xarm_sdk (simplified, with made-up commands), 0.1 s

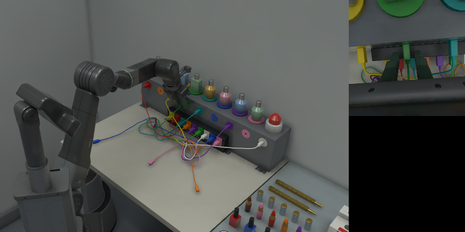R 492 -516 136, 25 -34 -91, -81 -58 0, 27. Base. Camera -969 -167 1068, 81 -18 -55, -20 -98 2
arm.set_servo_cartesian([491.7, -516.2, 136.2, -180.0, -25.0, -54.5])
arm.set_gripper_position(207)
base.move(0.0, 0.0, 0.0)

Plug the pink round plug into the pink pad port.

arm.set_servo_cartesian([488.7, -511.6, 144.9, -180.0, -25.4, -54.5])
base.move(0.2, -0.1, 0.0)
